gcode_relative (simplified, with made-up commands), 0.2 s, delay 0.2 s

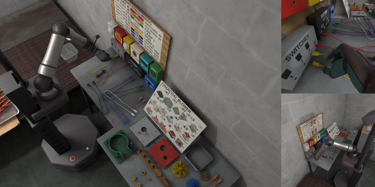R 620 142 42, 62 -2 -78, -3 -100 0, 10, tips 15 29 124, 15 64 126, 6 43 75, -10 40 66, -21 39 60. Base. Camera 27 -1000 1634, 32 39 -87, 79 -61 1

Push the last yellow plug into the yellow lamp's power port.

G91 G1 X9.6 Y0.4 Z-3.7 A-0.1 B0.1 C-3.7 S9.8
